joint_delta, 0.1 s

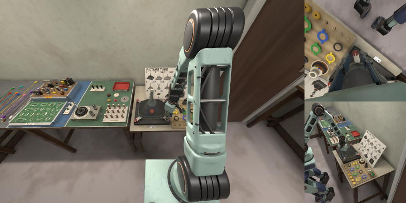R joints -4 32 -3 125 5 23 -57, 418 6 90, 0 0 -100, -80 60 0, 38. Torso joints 327. Base. Camera -2 135 752, 66 0 -75, 0 -100 0

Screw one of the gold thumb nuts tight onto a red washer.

R529470507504483526459502 B500500500
